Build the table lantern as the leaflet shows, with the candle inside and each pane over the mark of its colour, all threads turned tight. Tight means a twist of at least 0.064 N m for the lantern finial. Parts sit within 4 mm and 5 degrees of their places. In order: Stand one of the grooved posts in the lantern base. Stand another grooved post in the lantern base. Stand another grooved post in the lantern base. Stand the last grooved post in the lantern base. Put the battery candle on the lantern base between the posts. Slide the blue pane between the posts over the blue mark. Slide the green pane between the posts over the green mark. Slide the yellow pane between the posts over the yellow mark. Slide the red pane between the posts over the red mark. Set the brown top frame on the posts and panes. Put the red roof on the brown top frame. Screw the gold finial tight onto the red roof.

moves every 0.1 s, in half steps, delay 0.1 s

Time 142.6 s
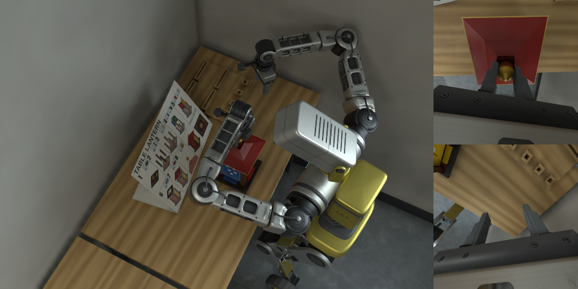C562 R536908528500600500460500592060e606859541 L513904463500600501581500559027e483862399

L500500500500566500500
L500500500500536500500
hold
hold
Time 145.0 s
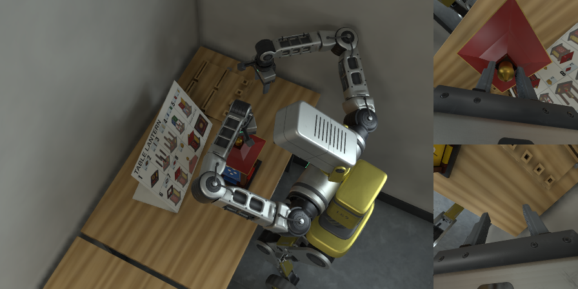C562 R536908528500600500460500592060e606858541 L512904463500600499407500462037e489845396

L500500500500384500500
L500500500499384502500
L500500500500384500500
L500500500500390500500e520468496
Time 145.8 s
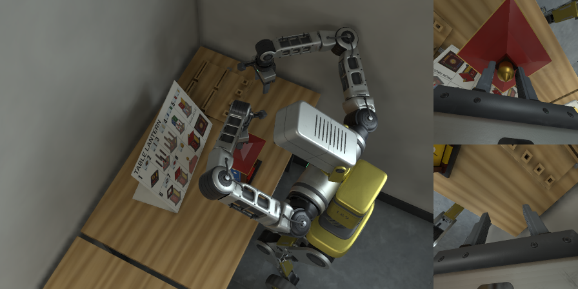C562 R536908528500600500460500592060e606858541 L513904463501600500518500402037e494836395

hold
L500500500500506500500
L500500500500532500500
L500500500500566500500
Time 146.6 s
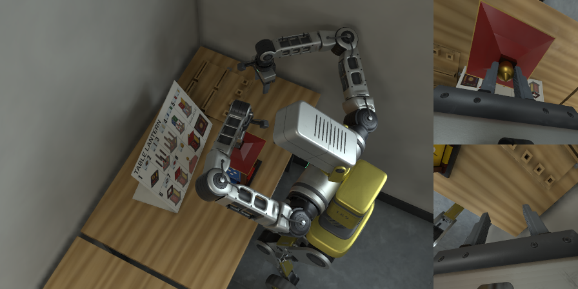C562 R536908528500600500460500592060e606858541 L513904463500600500449500414027e490843395

L500500500500616500500
L500500500500616500500
L500500500500618500500
L500500500500618500500e490522502
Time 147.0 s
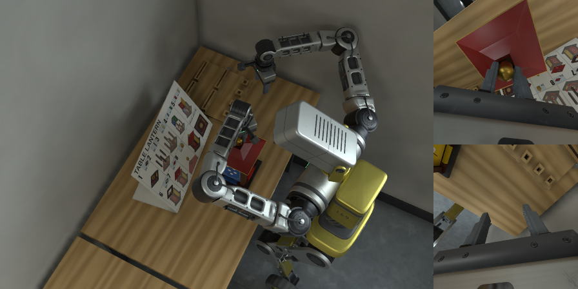C562 R536908528500600500460500592060e606858541 L513904463500600499402500483027e487849396

L500500500500618500500
L500500500500618500500
L500500500500616500500
L500500500500616500500e494518504
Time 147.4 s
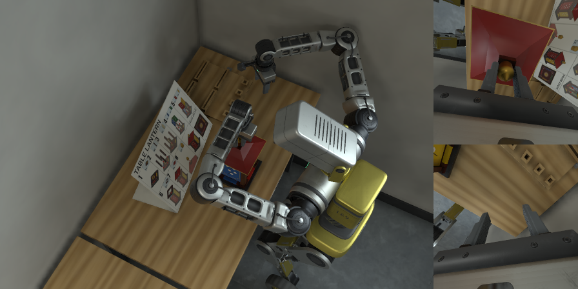C562 R536908528501600500460500592060e606858541 L512904463499600500423500564027e485854397

L500500500500618500500
L500500500500614500500
L500500500500596500500
L500500500500576500500
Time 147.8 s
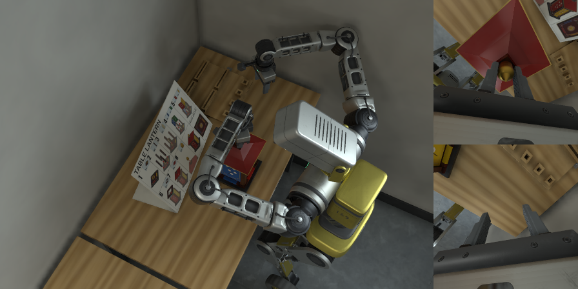C562 R536908528500600500460500592060e606858541 L512904463499600500496500600027e484858398

L502500501500566500500
L500500500500564500500e498506499
L500500500500564500500
L500500500500564500500
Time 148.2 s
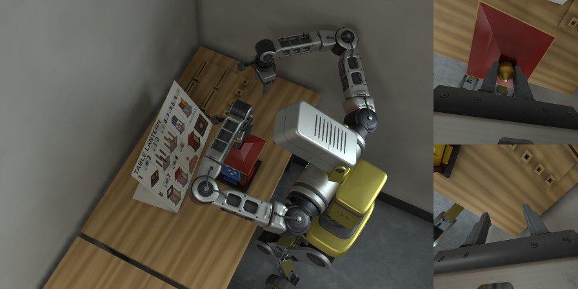C562 R536909528501600500460500592060e606858541 L512904463500600500544500590027e483860398

L500500500500564500500
L500500500500564500500
L502500501500564500500
L502500501500562500500
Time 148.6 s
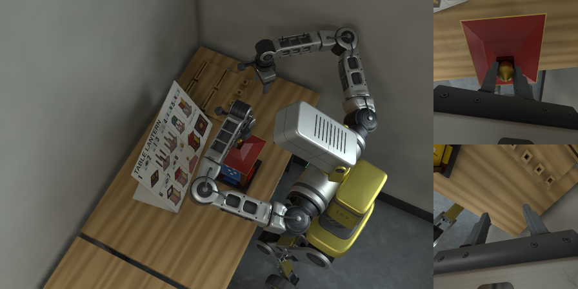C562 R536908528500600500460500592060e606858541 L512904463500600501580500560027e483862399

L500502500500560500500
L500502500500556500500e498506499
L500500500500536500500
hold
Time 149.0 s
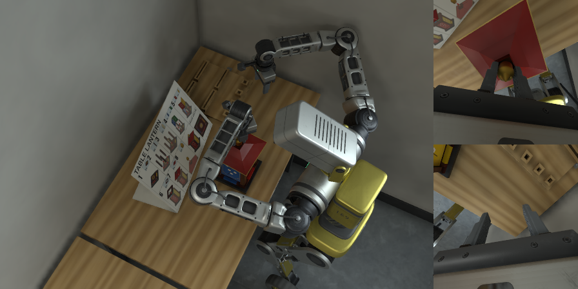C562 R536908528500600500460500592060e606858541 L513904464500600501597500525028e483864399

hold
L501502498500496500500
L501502498500492500500
L500502500500492500500
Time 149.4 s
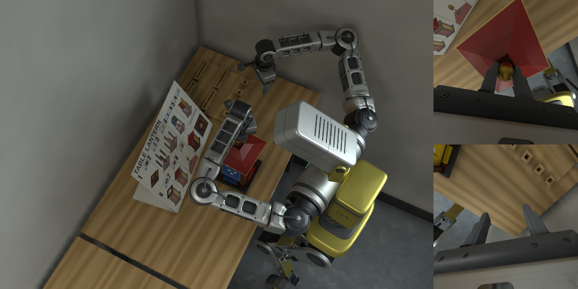C562 R536908528500600500460500592060e606858541 L513904463500600501597500523027e483864399

L500502500500496500517
hold
hold
hold
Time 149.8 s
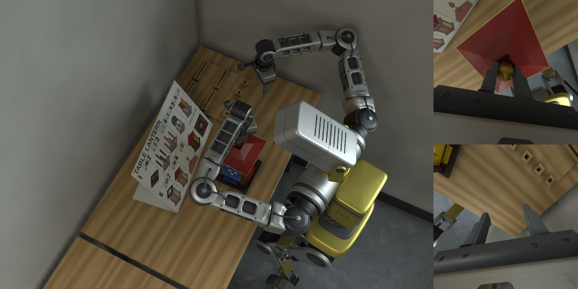C562 R536908528500600500460500592060e606858541 L513904463500600501596500526027e483864399

hold
hold
hold
hold
L500474500
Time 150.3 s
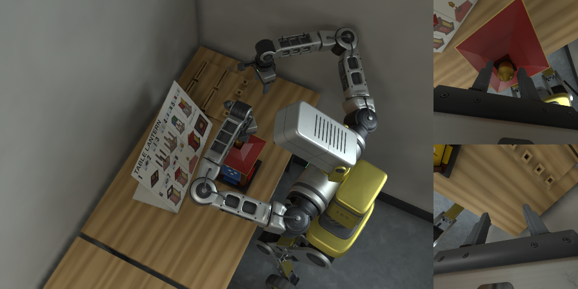C562 R536908528501600500460500592060e606858541 L513904463500600501596500527044e483864399

L500446500e510460498
L499424497e517436493
L497422492e519432485
L487442469e510450462
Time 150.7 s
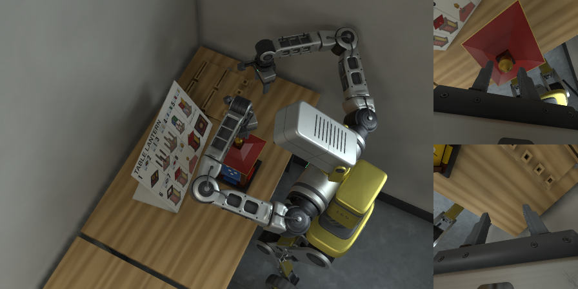C562 R536908528500600500460500592060e606858541 L513892463500600501596500527044e486853397

L476470441e497480438
L464498415e486510412
L460516402e484526398
L465522413e489528410
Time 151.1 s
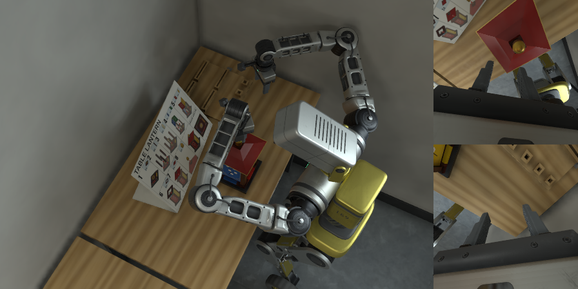C562 R536909528501600500460500592060e606858541 L507887449500600501596500527044e484853380

L475518438
L487510469498500499500
hold
hold
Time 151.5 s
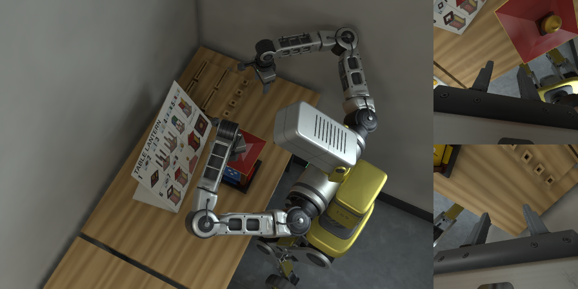C562 R536908528500600500460500592060e606858541 L502890438500600501596499527044e483856371

hold
hold
hold
hold
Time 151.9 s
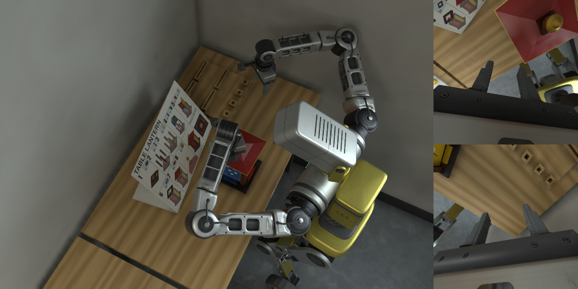C562 R536908528501600500460500592060e606858541 L502890438500600501596499527044e483856371

hold
hold
hold
hold
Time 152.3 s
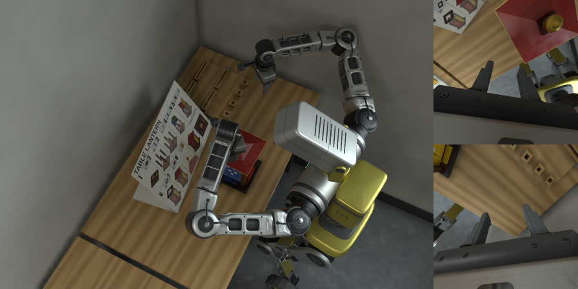C562 R536908528500600500460500592060e606858541 L502890438500600501596499527044e483856371

hold
hold
hold
hold
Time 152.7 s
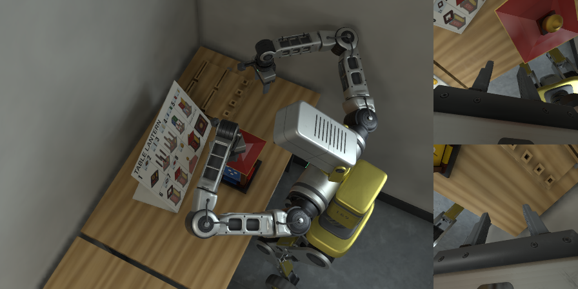C562 R536908528500600500460500592060e606858541 L502890438500600501596499527044e483856371

done
